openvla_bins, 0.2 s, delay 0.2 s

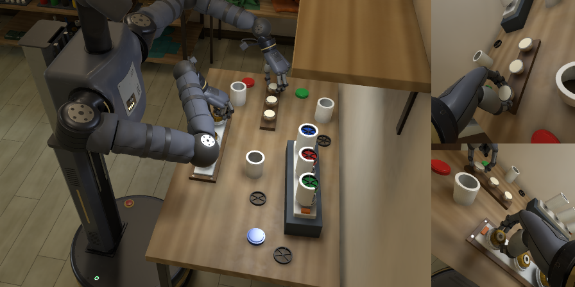R 8 -100 1523, 1 70 72, 100 1 -2, 28, tips 4 26 123, 25 67 125, 6 71 125, -10 41 58, -21 40 53. L 222 -219 1659, 1 71 70, -62 -55 57, 38, tips 16 -20 124, 24 -73 125, 7 -73 125, -10 -43 56, -22 -42 51. Base. Camera 1075, 0 -70 -71

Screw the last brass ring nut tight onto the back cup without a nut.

128 128 128 128 86 87 104 128 126 128 128 129 128 128 129 128 128 128 128 128 128 128 128 128 128 128 128 128 63 128 128 128 128 128 128 128 128 128 128 128 128 128 128 128 128 128 128
